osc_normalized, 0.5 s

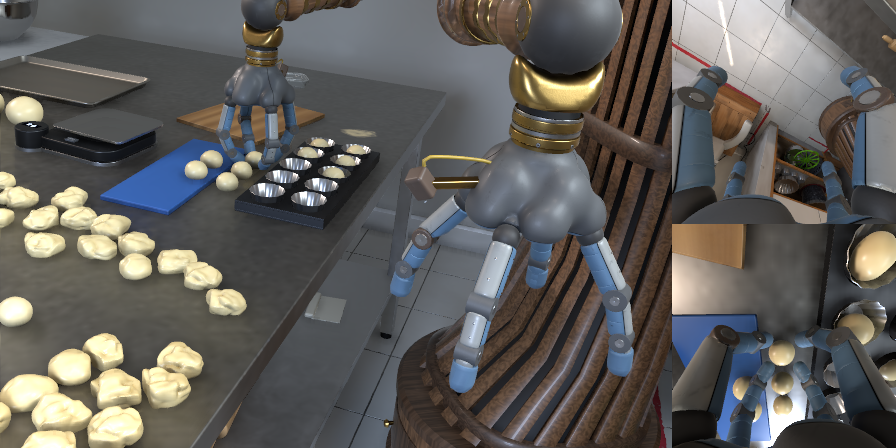R 630 -142 25, 0 0 -100, -21 98 0, 50, tips 0 -35 178, 35 0 179, 0 35 179, -34 0 178. L 533 678 165, 0 0 -100, 71 -71 0, 195, tips 0 110 179, 110 0 179, 0 -110 179, -110 0 179. Base. Camera 887 1231 543, -27 -86 -42, -96 26 9

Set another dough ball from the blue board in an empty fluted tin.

[0.000, 0.000, -0.009, 0.000, 0.000, 0.000, 0.58, 0.000, 0.026, 0.000, -0.026, 0.000, 0.000, 0.000, -0.034, -0.001, 0.024, 0.000, 0.000, 0.000, 0.000, 0.000, 0.000, 0.000, 0.000, -1.00, 0.000, 0.000, 0.000, 0.000, 0.000, 0.000, 0.000, 0.000, 0.000, 0.000, 0.000, 0.000, 0.000, 0.000, 0.000]
